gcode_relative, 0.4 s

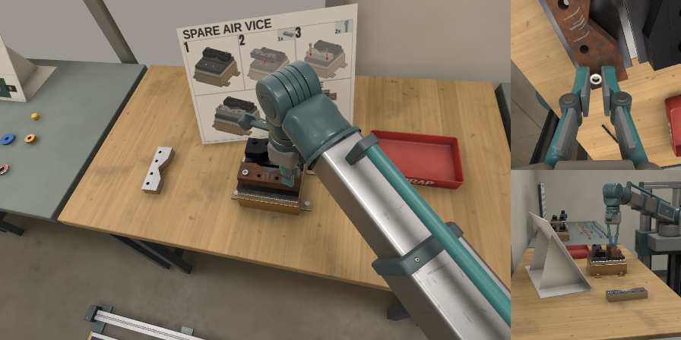R 543 -477 123, 0 0 -100, -31 -95 -1, 11. Base. Camera 480 -184 638, 23 -48 -84, -96 -24 -12

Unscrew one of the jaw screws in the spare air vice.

G91 G1 X0.1 Y0.2 Z0.4 A0.0 B0.0 C44.8 S0.0
